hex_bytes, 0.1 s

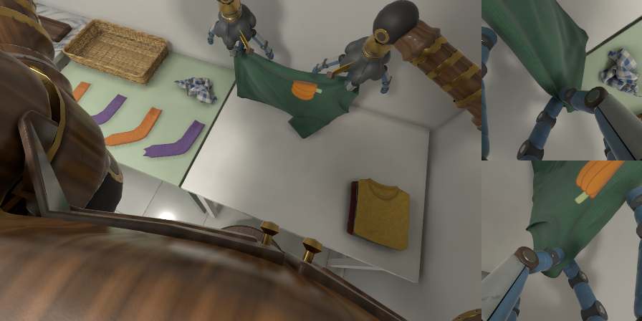R 366 585 558, 13 93 33, 35 -36 87, 0, tips 0 -8 179, 116 0 177, 1 11 179, -115 0 177. L -3 585 708, 13 93 34, -31 36 -88, 0, tips 0 9 179, 115 0 177, 0 -10 179, -116 0 177. Base. Camera 915, 0 91 41, 100 0 0

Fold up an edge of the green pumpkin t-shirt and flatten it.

7F98497B67D6802801FFF8008008008008008008008008008008008008057AE7BB8257E7804FFF800800800800800800800800800800800800800800800
